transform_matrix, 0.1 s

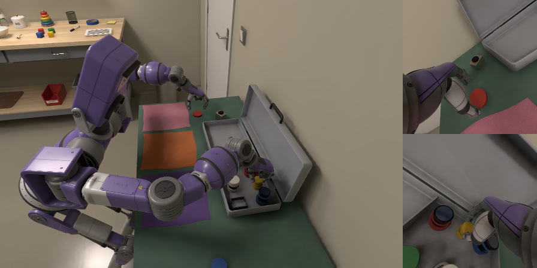R 702 15 856, 1 0 -100, 97 26 1, 25, tips 14 26 124, 25 66 125, 7 67 125, -10 43 55. L 411 505 851, 0 -1 -100, -97 -25 1, 68, tips 15 -5 125, 23 -88 125, 7 -88 125, -10 -40 66. Base. Camera 535 -638 1613, -7 77 -64, 100 9 0
right matrix: -0.260 0.965 0.007 0.702 0.966 0.260 0.004 0.015 0.002 0.008 -1.000 0.856; gripper: 0.025; thumb: 0.014 0.026 0.124; index: 0.025 0.066 0.125; middle: 0.007 0.067 0.125; ring: -0.010 0.043 0.055
left matrix: 0.254 -0.967 -0.005 0.411 -0.967 -0.254 -0.008 0.505 0.007 0.007 -1.000 0.851; gripper: 0.068; thumb: 0.015 -0.005 0.125; index: 0.023 -0.088 0.125; middle: 0.007 -0.088 0.125; ring: -0.010 -0.040 0.066
base: 0.000 0.000 0.000

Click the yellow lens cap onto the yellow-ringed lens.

right matrix: -0.260 0.966 0.003 0.702 0.966 0.260 0.003 0.015 0.002 0.003 -1.000 0.849; gripper: 0.010; thumb: 0.020 0.064 0.107; index: 0.021 0.047 0.118; middle: 0.006 0.047 0.117; ring: -0.010 0.043 0.056
left matrix: 0.254 -0.967 -0.005 0.412 -0.967 -0.254 -0.008 0.505 0.007 0.007 -1.000 0.851; thumb: 0.015 -0.005 0.124; index: 0.023 -0.087 0.125; middle: 0.007 -0.089 0.125; ring: -0.010 -0.041 0.066
